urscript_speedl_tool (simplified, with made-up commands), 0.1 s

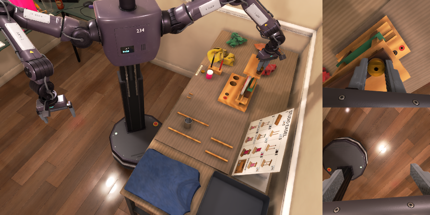R -436 841 574, 0 100 0, -95 0 -30, 110. L 627 877 982, 0 100 -1, -95 0 -31, 27. Base. Camera 2000, 3 80 61, 100 -3 0

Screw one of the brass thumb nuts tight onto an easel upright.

right: speedl(in_tool([0.000, 0.000, 0.000, 0.00, 0.00, 0.00]), a=5)
right: rq_move(0)
left: speedl(in_tool([0.000, 0.000, 0.000, 0.00, 0.00, 0.00]), a=5)
left: rq_move(159)
set_base([0.000, 0.000, 0.00])
